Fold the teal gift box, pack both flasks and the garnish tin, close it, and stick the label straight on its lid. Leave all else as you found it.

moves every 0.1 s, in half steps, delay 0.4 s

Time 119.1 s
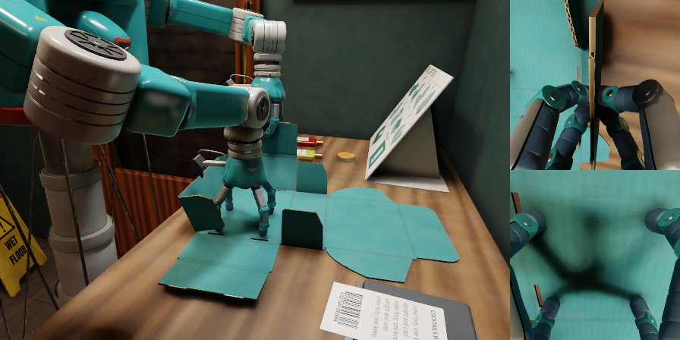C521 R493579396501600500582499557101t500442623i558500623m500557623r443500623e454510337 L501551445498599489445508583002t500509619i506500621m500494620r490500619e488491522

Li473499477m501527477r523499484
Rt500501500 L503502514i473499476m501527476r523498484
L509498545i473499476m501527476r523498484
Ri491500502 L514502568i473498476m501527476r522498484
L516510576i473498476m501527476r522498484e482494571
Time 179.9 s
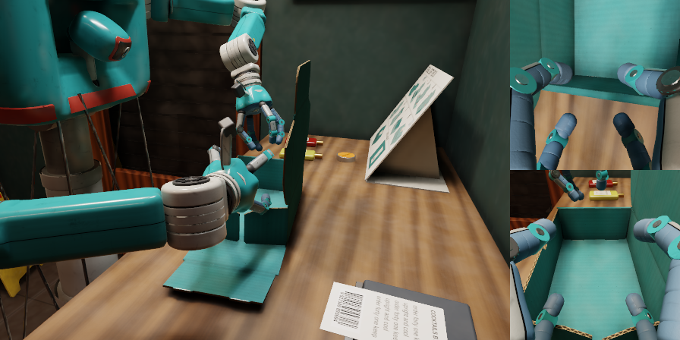C521 R493553384522518596566570472088t500452623i548500623m500553623r447500623e410541322 L501554436527588461411507454053t500534623i533500623m500467623r467500623e488481526

R472492440433474473500t500504500m500487500r506500500 L490494469527552495500t500504500r495500500
R471496438432470471500t500504500i495500500m500490500r506500500 L491494462526556497500t500506500i506500500m500494500r493500500
R473500437434470470500t500504500i495500500m500495500r505500500 L490498453524560498500t500504500
R477504442444470469500t500504500i495500500m500495500r505500500 L491502441522562499500t500506500i506500500m500493500r494500500
R484512450461468471500t500505500i495500500m500495500r505500500 L490506431522566502500
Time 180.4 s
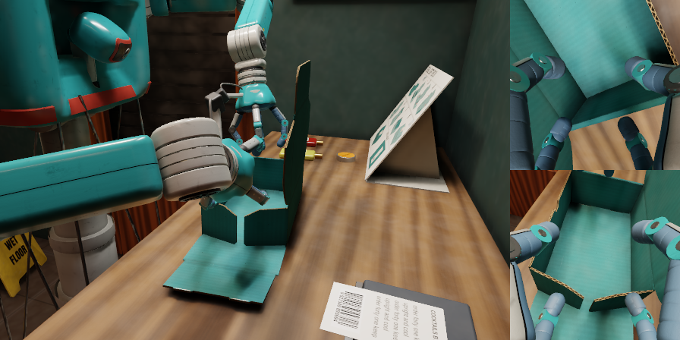C521 R490549374514548587579547461079t500456623i545500623m500548623r452500623e412532311 L499553428515595474401516505068t500541623i540500623m500460623r460500623e493470509

R489518458478464471500t500505500i495500500m500495500r505500500 L488506423520568503500t500505500i506500500m500494500r494500500
R494524464487462473500t500505500i495500500m500495500r505500500 L487508421520568503500r496500500e475524395
R497526465492462473500t500505500i495500500m500495500r510500500 L488512420515556503500t500501500i502500500m500499500r499500500e467528397
R497526465495462473500t500505500i495500500m500495500r504500500 L491516416508534502500
R497526465495462473500t500505500i495500500m500495500r510500500 L492516436504514500500
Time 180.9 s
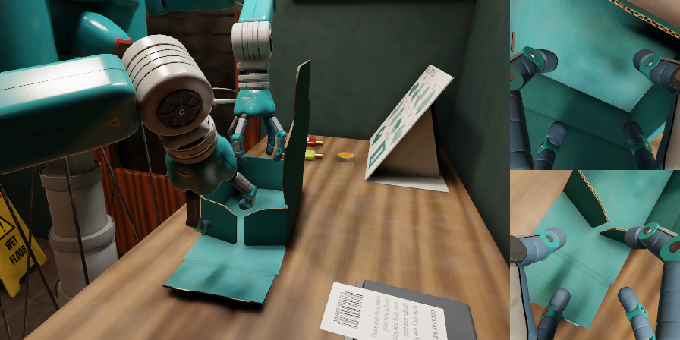C521 R484552357512581558596504474064t500462623i539500623m500539623r459500623e412517299 L497554413504599490421509561083t500548623i547500623m500452623r452500623e492470487

R498524467495462473500t500505500i496500500m500495500r504500500 L496506468502504499500
R498524467494462472500t500505500i496500500m500495500r504500500 L500498491
R498526467494462472500t500505500i496500500m500495500r504500500
R497522470496466475500t500505500i496500500m500495500r504500500
R497516477497472481500i496500500m500495500r504500500
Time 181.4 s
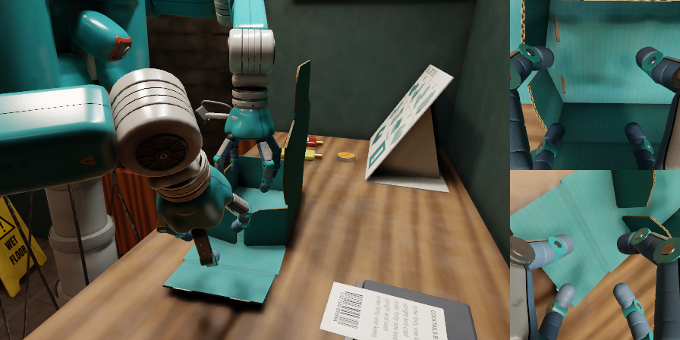C521 R483560347512582556596476514048t500470623i531500623m500532623r469500623e407517298 L494558393500600500447500585086t500550623i550500623m500450623r450500623e483479461

R498508488496482488500i496500500r504500500
R498502496t500502500i498500500r502500500
Rt500507498i491500497m500491497r509500497
Rt500502500i498500500m500498500r502500500
Rt500499501m500500501r501500501
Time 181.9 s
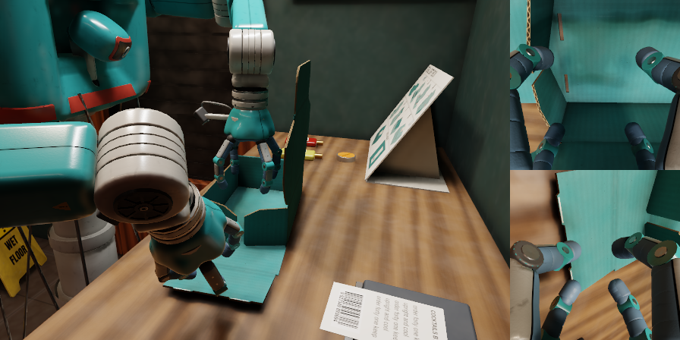C521 R483566340512582557583460539036t500476623i527500623m500525623r473500623e405518298 L494558393500600500447500585086t500550623i550500623m500450623r450500623e483479461

Rt500496501
R499498498
Rm500501500
hold
hold
L493494474489500501500t500497500i496500500m500504500r503500500
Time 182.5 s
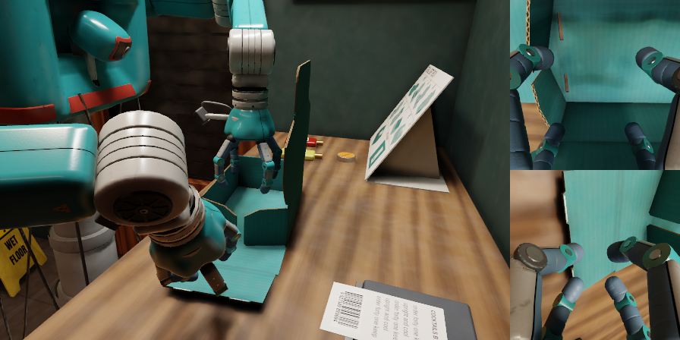C521 R483566340512582556582460541032t500477623i523500623m500523623r477500623e405518298 L494558393500600500447500585086t500550623i550500623m500450623r450500623e483479461

L486490449481500503500t500491499i487500499m500513499r512500499
L484496441480500504500t500495500i495500500m500505500r505500500
L487506446480500504500t500497500i497500500m500503500r503500500
L492532468481500503500
R498498501502500499500 L497554490483500502500e499540507
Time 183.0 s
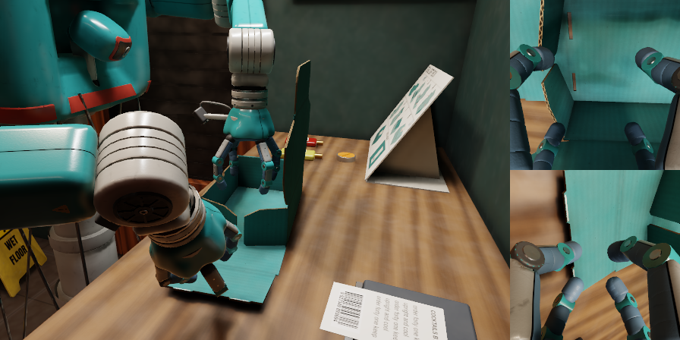C521 R483566340512582556582460541033t500476623i523500623m500523623r476500623e405518298 L493557389499600494447504585084t500549623i549500623m500452623r452500623e483479460

R499502503504500498500 L504554516478500505500e518536545
R501506502505500497500 L511540537467500506500
R503510501507500496500 L512528552459500509500
R503514501508500498500 L511520558457500509500
R500518500508498498500 L508516548461500508500
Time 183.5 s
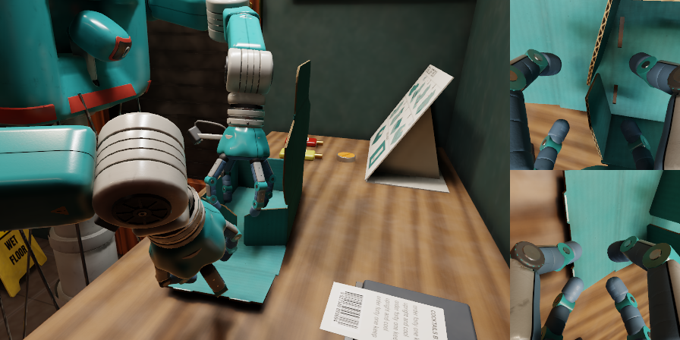C521 R483566340512581557582459540033t500476623i523500623m500523623r476500623e405518298 L491566380495597477447517583074t500544623i543500623m500457623r457500623e480487458

R499520503505498497500 L507514535465500507500m500500501
R501524502504500498500 L505516522475500504500
R499526503 L502520512486500503500
R498528501 L499522503
R498526501 L498522501
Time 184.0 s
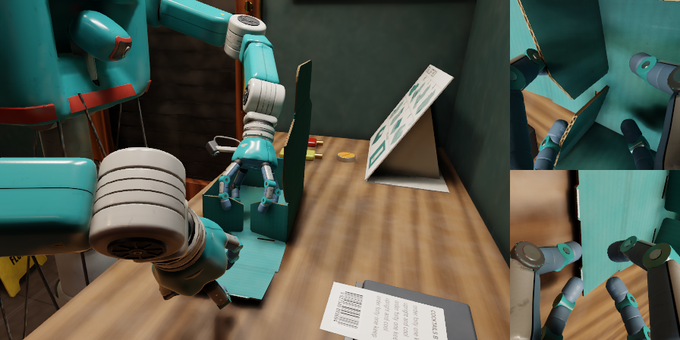C521 R484571340514577563581455538033t500476623i523500623m500523623r476500623e405522300 L494573392487580442444542571075t500544623i544500623m500456623r457500623e488501489

R500514500 L498518501i498500500
R502504499
Lt500502501
hold
R501500502 Lr498500501
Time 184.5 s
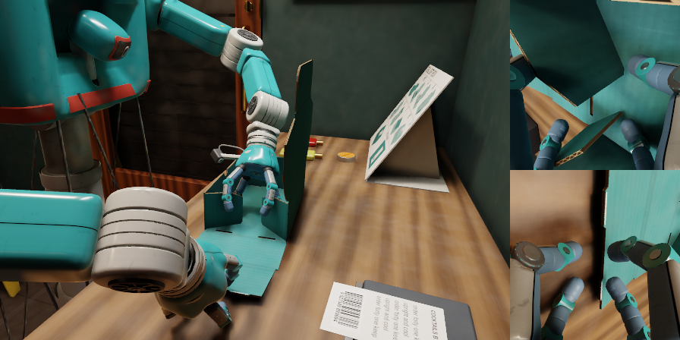C521 R484577340514576563580454538033t500477623i523500623m500523623r477500623e405525303 L494576393486576437443546568073t500542622i544500623m500456624r458500623e486507492

R501498515500502500500t500498501r499500500 Lt500503502i499500501m500501500r497500501
R500498530500504500500 Lm500501499
R503498535502504499500 Lt500504502
R505496534504502498500t500498501 Lt500504501i498500500m500501499r496500501
R505494529506500499500 Lt500505501
R506492524506500499500
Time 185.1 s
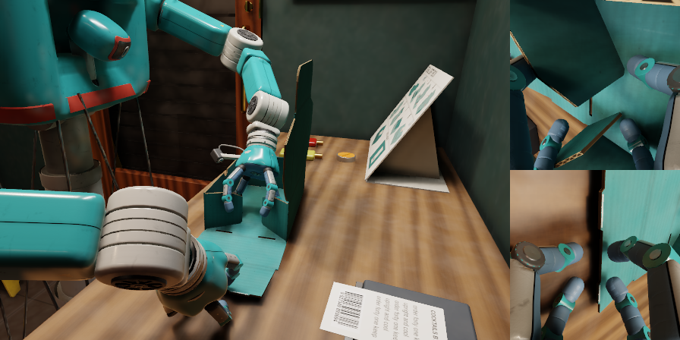C521 R484578343515576563581454537033t500477623i523500623m500523623r477500623e405525303 L494576393485577437443545568073t500542623i544500623m500456624r458500623e486507492

R506482515506500499500 Lr495500501
R505474509506500499500r501500500 Lt500506501
R505474509502500499500t500501500 Lr494500501
R505478513496500500500m500499500 Lm500499501
R505486513492500502500t500506498i495500499m500494498r506500498 Lt500507500r493500500
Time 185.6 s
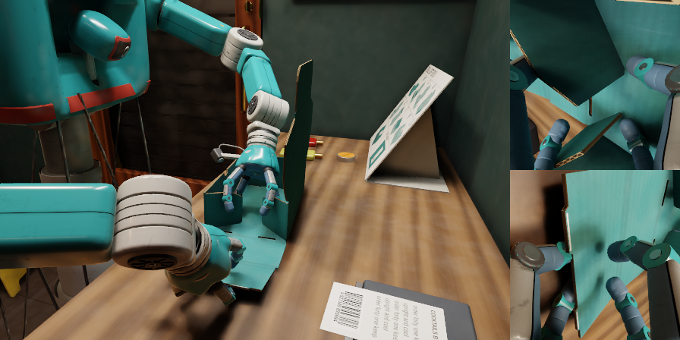C521 R485576351516573566581452534035t500475624i523500623m500523623r476500623e405527305 L494576393485577438443545569071t500542623i543500624m500457623r458500623e486507492

R503492510492500502500t500509496i490500496m500489495r511500495 Li499500499
R502496508490500503500t500509496i489500496m500488495r512500495
R502496508490500503500m500492497 Lt500508501r492500500
Rt500503499
Ri498500500r503500499 Li501500500
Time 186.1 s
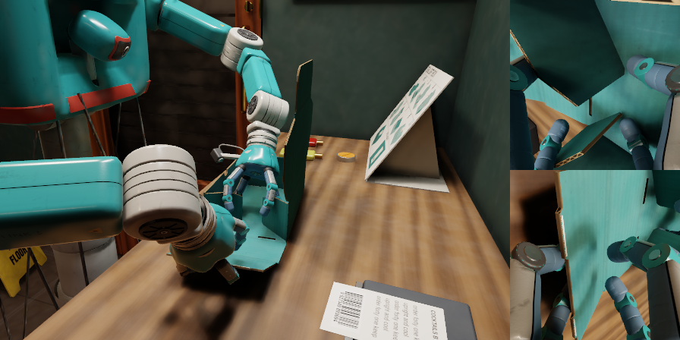C521 R486571354516576563581453535026t500480622i520500622m500519622r480500622e407526304 L494576393485577437443545569073t500542623i543500623m500456623r458500623e486507492

Rt500501501i500500501m500500501r502500500 Lr492500501
Rt500503499i496500499m500496499r506500498 Lt500509502r491500501
Rt500504499i495500498m500495498
Rt500505498i494500497m500494497r508500497 Li501500501
Rt500504499i495500498m500494498r507500497
Rt500506498i493500496m500492496r510500495 Lt500510501
Rt500507497i490500495m500489494r513500493 Lm500500499r491500500
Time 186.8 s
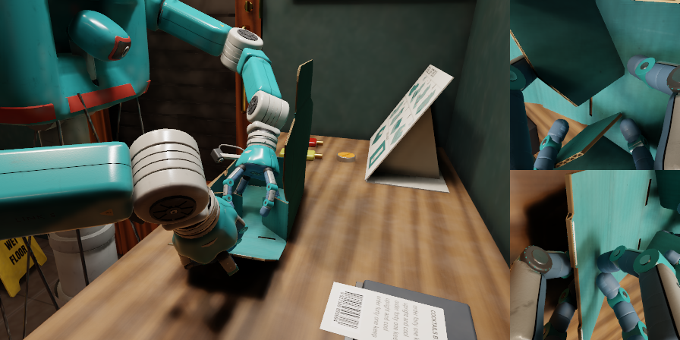C521 R486571355515578560582456537010t500487620i511500619m500510619r488500619e408525304 L494576393485577437443545569073t500542623i543500623m500456623r458500623e486507492

Rt500508495i489500493m500487492r514500491 Lt500510500
Rr514500492
Rt500507496i489500493 Lr490500501
L498518501t500511501r490500501
hold
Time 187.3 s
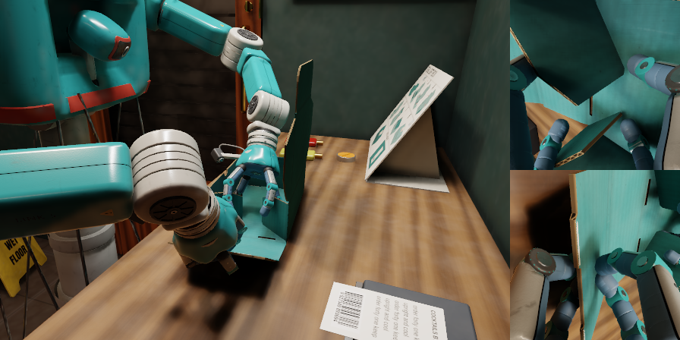C521 R486571355515578560582456537006t500489620i509500619m500509619r490500619e408525304 L494575393485577438443545569073t500542623i544500624m500457623r457500623e486507492

hold
R501476506503500501500t500510494i485501490m500483489r517501489e502490492 Li499500499
R503452519t500512492i482501487m500481486r520501486 Lt500511500m500500501
R507440535476498506500t500512492i482501487m500480485
R510438547446498513500m500481486r520501485
R512442560432500517500 Lr489500500
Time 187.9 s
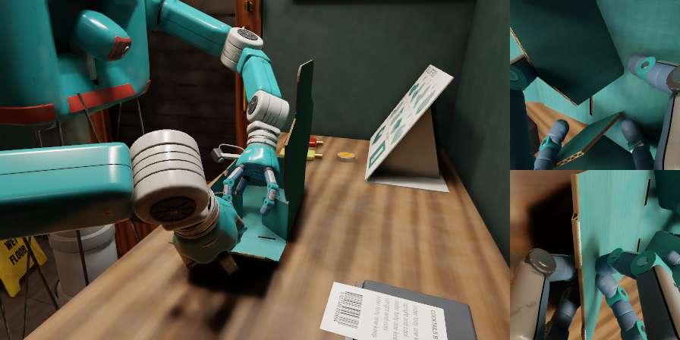C521 R486569356515578561582455536005t500490619i508500619m500508619r490500619e409524304 L494575393485577437443545568073t500543623i544500623m500456623r457500623e486507492

R514448568433500516500m500482486
R516456571454500511500r520500486 Lt500510501
R517464573476500506500
R516476576
R517488577 Lt500509501i500500501
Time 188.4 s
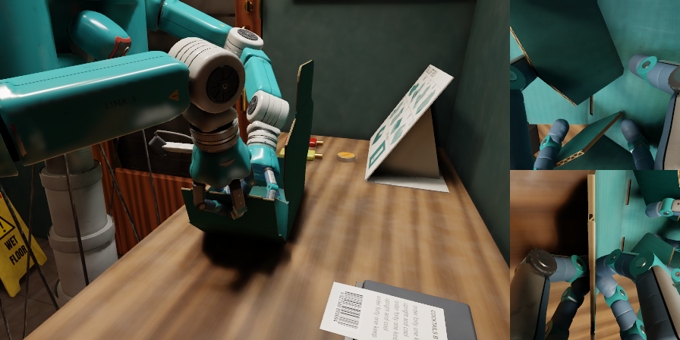C521 R489557366507596528585479549003t500491619i508500618m500508618r491500619e425516305 L494575393486576437443545568074t500544623i543500623m500456623r457500623e486507492

R515498569
R511504558
R507504537m500481486
R503502521i481500486 Li502500500
Li504500500m500499500
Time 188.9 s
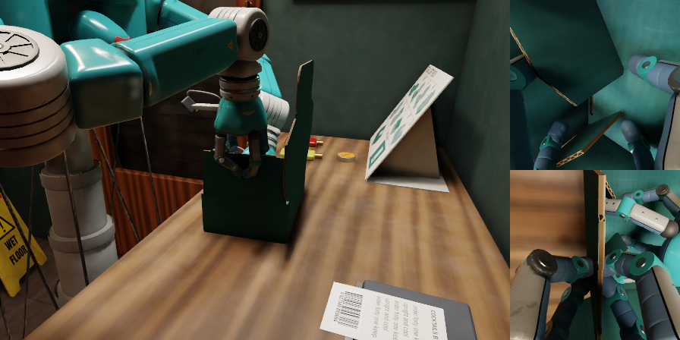C521 R493550384504599512586491551002t500492618i508500618m500508619r490500619e446511322 L494575393485576437443545568074t500543623i544500623m500456623r457500623e486507492

Lt500509501i505500500r491500501
Lt500509501i507500501m500497500
hold
Li508500501m500496500
R503502510 Li509500501m500496500
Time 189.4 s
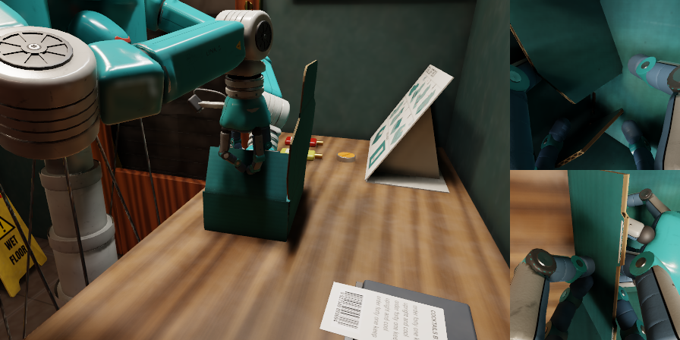C521 R494551389503599510586492551005t500491618i509500620m500509620r488500619e449511328 L495575393486577437443546568071t500543623i539500623m500459623r455500623e486506492

R496500488 Li510500501
R490498460 Lm500495500
R484502436 Li511500500
R482510425 Lt500511501
R483518427i483500487m500482487
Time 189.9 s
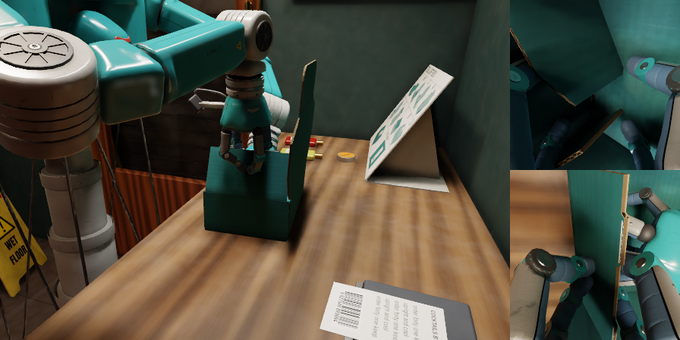C521 R494551389503599510586492551005t500491618i509500620m500509620r489500619e449511328 L495575394486576437443546568070t500542623i540500623m500458623r457500623e486507493

R485522435504500498500t500509494i485500489m500485489r517500488 Lt500508501i505500499m500499500r493500501
R491514457t500504498i493500496m500493496r507500496 L495508507t500499500i494500500m500506500r504500500e499500503
R496502480t500500499i499500500m500500499r499500500 L497496515503504501500t500494499i487500499m500512499r511500498e505490509
R501484493t500499499i501500500m500501500r498500500 L497484504504504500500t500491498i483500499m500515498r514500497
R500470496t500502499i499500500m500499500r500500499 L494470481508502498500t500503500i495500500m500499500r497500500
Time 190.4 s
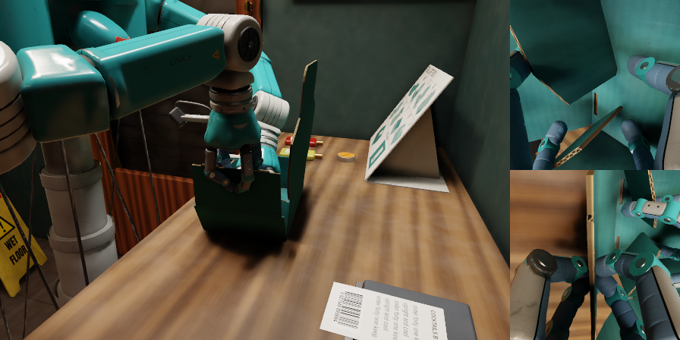C521 R490553372504599513585490551003t500491619i508500619m500508619r491500619e440511315 L495575393486576437443546568075t500542623i551500623m500454623r456500623e486507492

R498456492500502500500t500501499i501500500m500501500r500500499 L489454472510502497500m500493501
R494450489503504501500t500500499i502500500m500502500r499500500 L492442481508500498500t500504501i502500501m500495501r493500501
R495456487504512503500t500488501i515500502m500515502r487500502 L501448515513500495500t500505501i505500501m500494501r493500501
R496468484506522503500t500490503i512500503m500511503r491500503 L508464548522500495500t500502500i503500500m500497500r497500500
R494478481509528504500t500482503i517500503m500519503r485500502 L513482570532500492500t500507500i507500500m500493500r493500500e515440519
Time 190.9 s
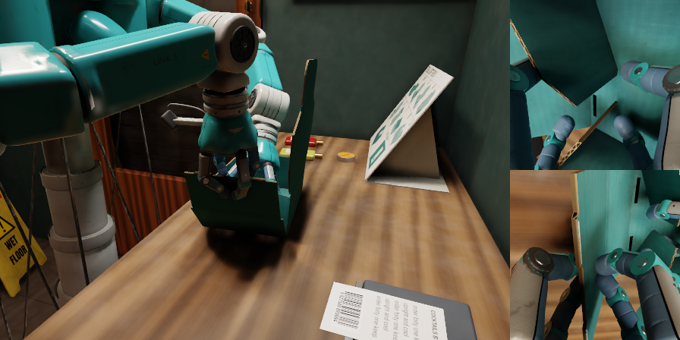C521 R489551367504599514585489551007t500489619i509500619m500509619r488500620e436511310 L494572392485579441445543572062t500538622i540500622m500463622r464500622e488503490

R493486479510530506500t500493502i508500502m500508502r493500501 L515496583538500491500t500502500i502500500m500498500r498500500e512442514
R492488477510532506500t500489501i512500501m500512501r488500501 L517504586541500491500t500507500i507500500m500493500r493500500e507452510
R493488479512532505500t500497501i505500501m500504501r495500501 L516510584541500491500t500502500i502500500m500498500r497500500e504464507
R493488479512532505500t500491501i510500501m500509501r490500501 L512532573538500491500t500506500i506500500m500493500r493500500e501484488
R495488478510532506500t500497500i504500500m500503500r496500500 L508554557536500492500t500502500i502500500m500497500r497500500
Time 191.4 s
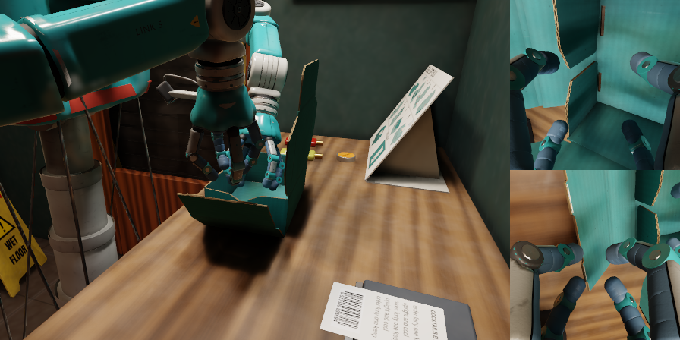C521 R488543363504598519593489535036t500475622i523500622m500524622r477500622e434507307 L496563402490590458447531579079t500546623i546500623m500454623r454500623e492488491

R494490476511532508500t500492500i509500500m500509500r491500500 L505562538530500493500t500505500i505500500m500495500r495500500
R494496476514534508500t500499500i502500500m500502500r498500500 L503556521520500496500
R493508474519538510500t500492500i508500500m500508500r492500500 L499540510510500497500
R491520471523542513500t500498500i503500500m500503500r497500500 L497526504504500498500
R492528468525544516500t500492500i509500500m500509500r491500500 L500520500
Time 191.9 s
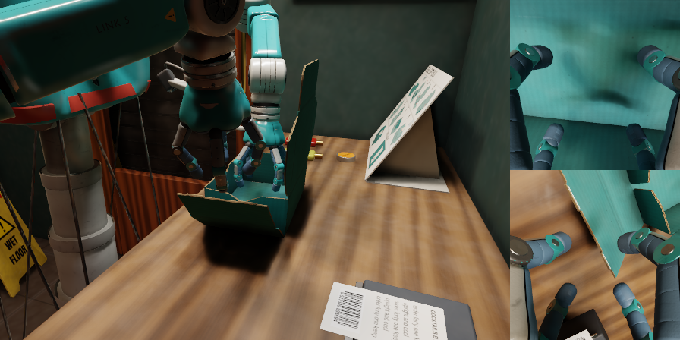C521 R487540357506596527600492504054t500466623i533500623m500533623r467500623e427508302 L500572422498600492448505586090t500552623i551500623m500448623r448500623e492481490

R492532468527544517500t500498500i503500500m500503500r497500500 L498518501
R494536467527544517500t500492500i508500500m500508500r492500500 L498518501
R494536469527544517500t500498500i502500500m500502500r498500500
R494536469527546517500t500492500i508500500m500508500r492500500
R494536469527544517500t500498500i503500500m500503500r497500500
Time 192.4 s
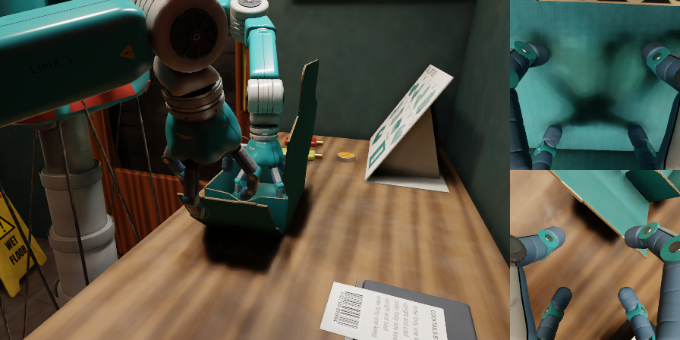C521 R485544350508590543594507467069t500459623i541500623m500541623r459500623e417511299 L501580424501600500448501586096t500555623i554500623m500446623r446500623e491487485

R495538473526538515500t500493500i507500500m500508500r493500500 Lr500500501
R498540483523532513500i505500500m500505500r495500500
R501542497517520507500 Lt500499500
R505542509513510502500
R507532521
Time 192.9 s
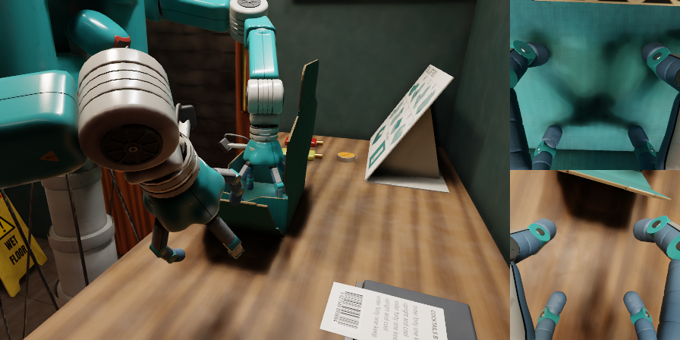C521 R483554342517578561570534437083t500452623i548500623m500548623r452500623e404519298 L501580424500600500448500586096t500555623i554500623m500446623r445500623e491487485

R509518529502500499500 Li501500501
R510504531 Lr500500502
R508498527
R505496518
hold
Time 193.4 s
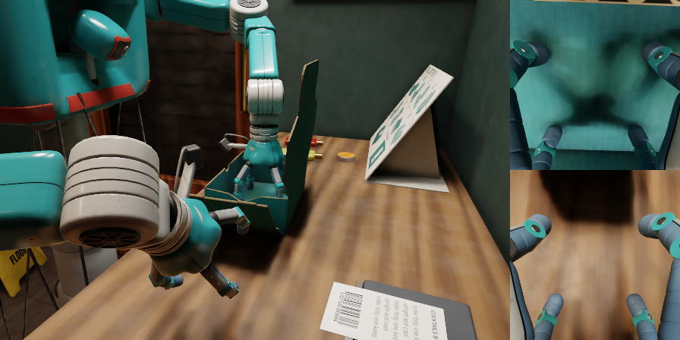C521 R484564344522571567560545433092t500447623i552500623m500552623r448500623e400526302 L501580424501600500448500586096t500555623i554500623m500446623r445500623e491487485

R503498501 Lr499500501
hold
hold
hold
hold
R504500498
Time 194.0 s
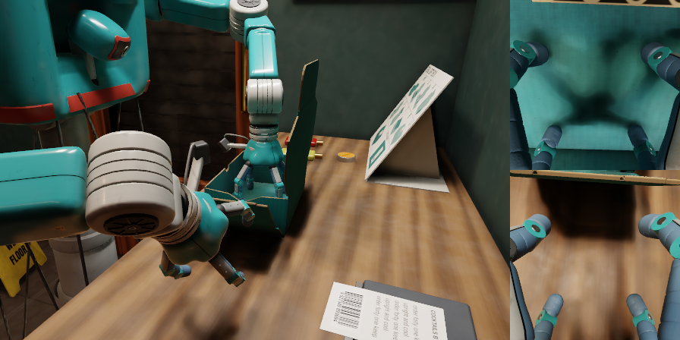C521 R485564349522571567560544434092t500447623i552500623m500552623r448500623e401527304 L501580424501600500448501586096t500554623i555500623m500445623r446500623e491487485

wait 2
R502500499 Li501500501r498500501
hold
R502500504 L498510501
R499498512 L498490501
R497498520502502499500 L500476509499502503500
R492498523 L501476527498504501500e508476527
R491496521500502500500 L499492537500504500500i499500499r501500499e506482528
R495496516 L500510525
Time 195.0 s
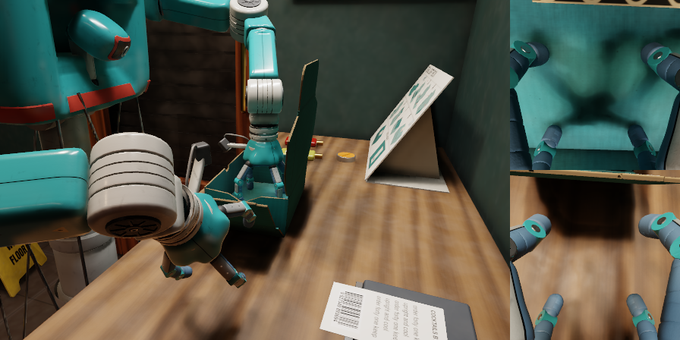C521 R485565349522571567560545434092t500447623i552500623m500552623r448500623e402527304 L501580424501600500448501586095t500554623i554500623m500445623r446500623e491487485

R500496516500502500500 L501520511500502500500
R503496521 L501524502t500501500
R506492531502500499500 L498518501
R510488544504500500500 L498516501
R516486555508500498500 Li500500501
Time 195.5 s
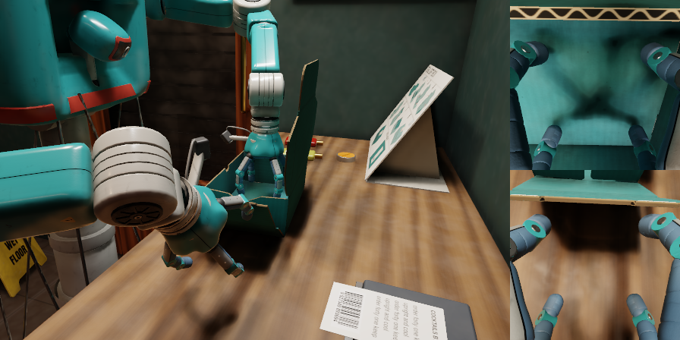C521 R485565354523570567559545433092t500447623i552500623m500552623r448500623e401529305 L501579430500600500450500587095t500554623i554500623m500445623r445500623e492485490

R518486563516498496500 Lr501500501
R519486565522498495500
R518488563522498495500
R519492560518498495500
R517496557516500496500
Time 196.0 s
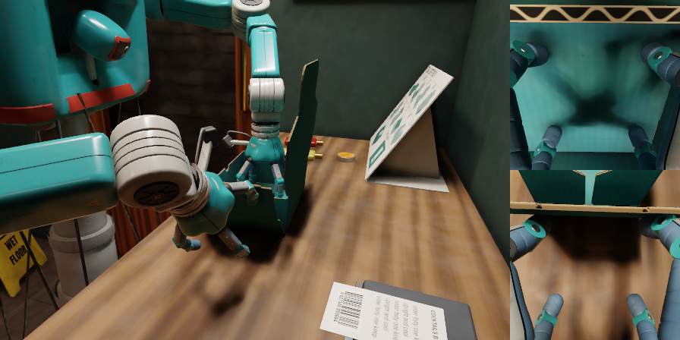C521 R487563364524568569559546434092t500447623i552500623m500552623r448500623e404531308 L502580430501600500451500587095t500554623i555500623m500445623r445500623e492486490

R515498553512500496500
R513504545
R512506539498500501500
R509510534494502501500
R508510527490502503500 Li500500501
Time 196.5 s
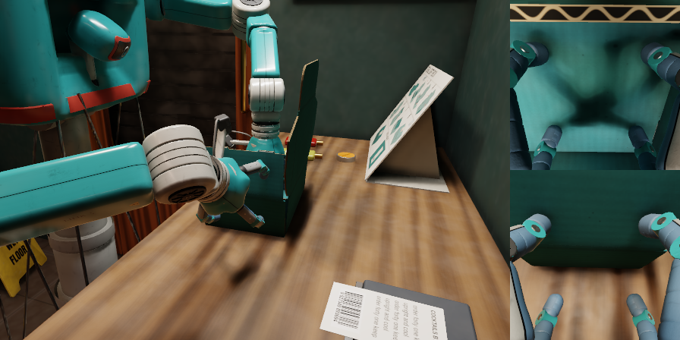C521 R491560381526553581563555444092t500447623i552500623m500552623r448500623e409538317 L502580430500600500451500587095t500554623i554500623m500445623r445500623e492486490

R504510516482502505500
R503510505476502506500t500502500i498500500m500498500r502500500
R502510504474502507500
R502510504472502506500t500503500i499500500m500499500r501500500 Lr501500501
R504506503464504506500t500508500i492500500m500492500r508500500 Lr501500502
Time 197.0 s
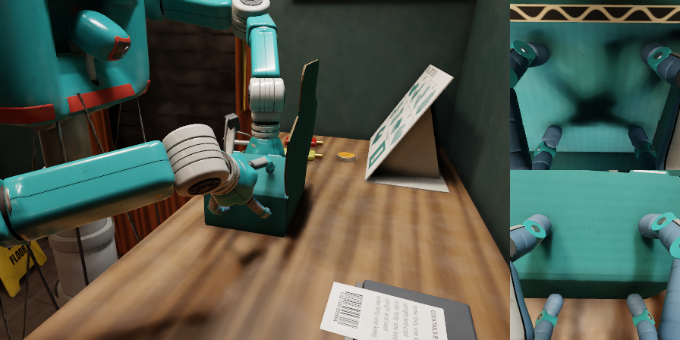C521 R494562390526554580562554443092t500447623i552500623m500552623r448500623e413539322 L502580430500600500451500587095t500554623i554500623m500445623r445500623e492486490

R505504504461504503500t500515499i482500499m500483499r518500499 Lt500501501
R505504504462504502500t500525497i470500495m500470495r530500495 Lr502500502
R505506504464504501500t500525496i472500493m500472493r528500493 Li500500501
R505504504466504500500t500500501i506500501m500506501r494500501
R505502509474504498500i516500503m500514502r487500502 Lt500501500
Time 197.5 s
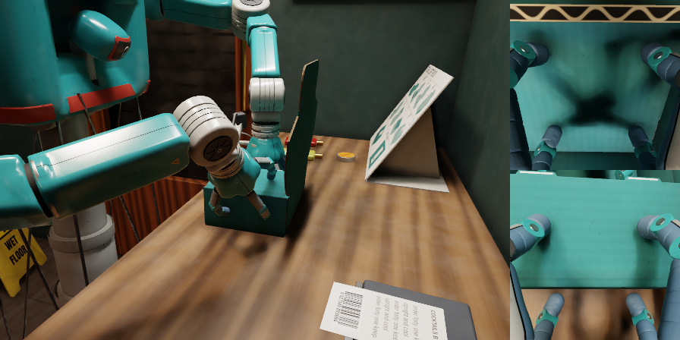C521 R494565391524574563558541430090t500447623i550500623m500550623r450500623e420535321 L502580430500600500451500587095t500554623i554500623m500445623r445500623e492486490

R505500509483502498500t500487503i519500504m500518503r482500503 Lt500501499
R502502504490500499500t500492501i509500501m500509501r491500501
R500500500496500500500t500495500i503500500m500501500r498500500 Lt500500499
Rr502500500 Lr501500500
Rt500499500 Lt500499500
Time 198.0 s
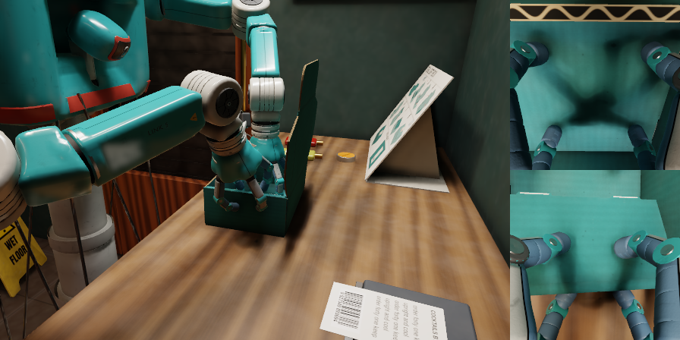C521 R495566392525590536555518418061t500462623i534500622m500536623r464500623e429531324 L502580430501600500451500587096t500555624i555500623m500445623r445500624e492485490

R503500501
Rt500501500 Li500500501
R502502499497500499500t500504500i496500500m500496500r504500500
R501508497492502498500t500505500
R501512497485504497500t500511500i495500500m500495500r505500500 Lr501500501
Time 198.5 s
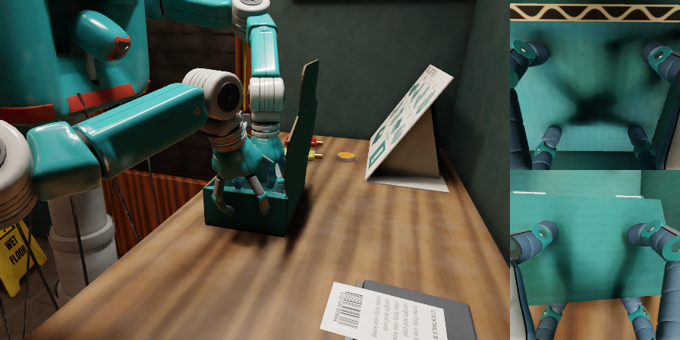C521 R495566392526591532555514417076t500454623i543500623m500543623r457500623e431531325 L502580430501600500451500587096t500555623i555500623m500445623r446500623e492486490

R501512497483504498500i495500500m500495500r505500500
R504512498485502497500t500506499i491500498m500491498r509500498
R503516494485504497500t500515496i477500493m500477493r523500493
R503518494486504499500t500518495i474500491m500474491r526500491
R502520495488504502500t500522493i473500489m500473489r527500489
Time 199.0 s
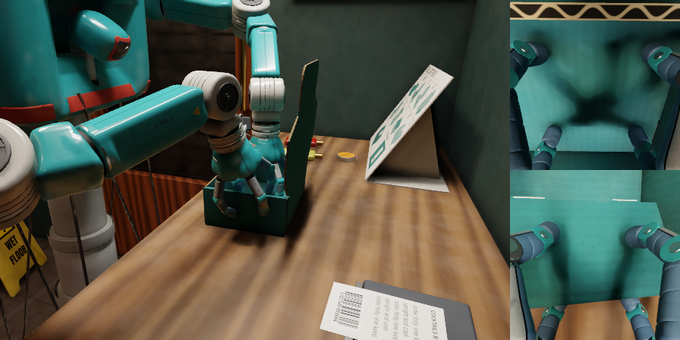C521 R495568392528593525553507416068t500457624i539500623m500539623r461500624e432531327 L502580431500600500451501587096t500555623i555500623m500445623r446500623e492486490

R499518498490504503500r521500491
R498518501490504503500t500503499i489500496m500490497r511500496
R498526501491504505500t500500501i491500498m500493498r508500498 Li500500501r501500502
R499534498492506507500t500498502i497500501m500499501r502500501
R498536496492506507500t500499502i498500501m500500502r500500502 Li500500501
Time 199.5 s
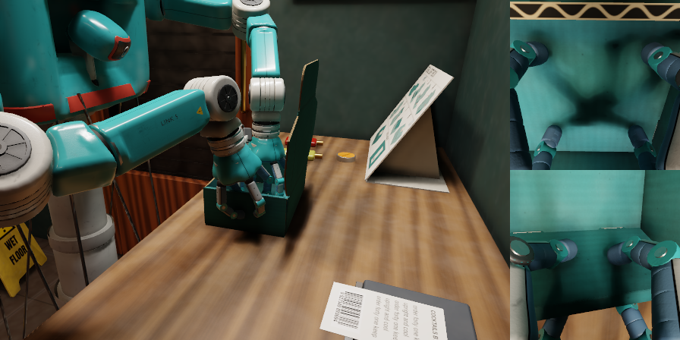C521 R496572390529595513551496414030t500476619i521500619m500520618r480500619e434531329 L502580430500600500451500587096t500555623i555500623m500445623r445500623e492486490

Rt500510498i484500495m500487496r513500496
Rt500520491i471500484m500475486r526500486 Lr501500501
Rt500521490i469500483m500473484r527500484
Rr527500484
Rt500519491i470500483
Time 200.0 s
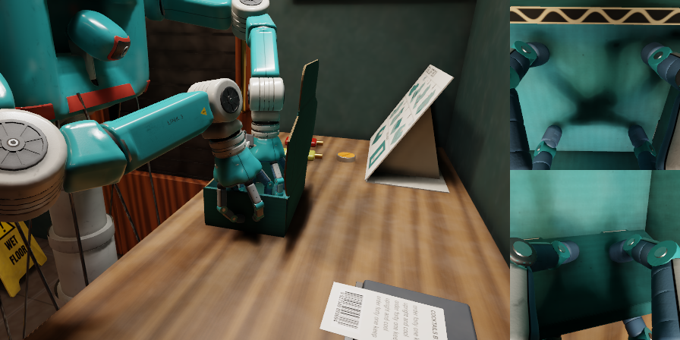C521 R496574390528596505548491413034t500473621i525500621m500520620r479500620e436531332 L502580430501600500451501587096t500554623i554500623m500445623r445500623e492486490

hold
Rm500475485 Lr501500500
hold
Rt500509496i480500489m500482489r518500489 Li501500500
Rt500506497m500484490 Li501500500
